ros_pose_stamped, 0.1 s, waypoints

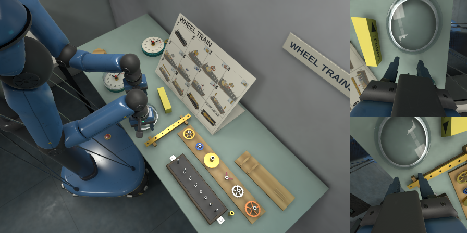R 289 -236 65, 0 0 -100, 96 -27 0, 50. L 334 -77 64, 0 0 -100, -96 27 0, 50. Base. Camera 209 -672 955, 22 42 -88, 88 -48 -1
right_pose: {position: {x: 0.2893, y: -0.2364, z: 0.0648}, orientation: {x: -0.797, y: -0.604, z: 0.001, w: 0.000}}
right_gripper: {position: 0.0499}
left_pose: {position: {x: 0.3344, y: -0.0769, z: 0.0639}, orientation: {x: 0.604, y: -0.797, z: -0.001, w: 0.000}}
left_gripper: {position: 0.0497}
base: {forward: 0.0000, left: 0.0000, turn_left: 0.000}

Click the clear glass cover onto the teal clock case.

right_pose: {position: {x: 0.2896, y: -0.2360, z: 0.0628}, orientation: {x: -0.797, y: -0.604, z: 0.001, w: 0.000}}
left_pose: {position: {x: 0.3348, y: -0.0772, z: 0.0618}, orientation: {x: 0.610, y: -0.793, z: 0.001, w: -0.003}}
base: {forward: 0.0002, left: 0.0002, turn_left: 0.000}
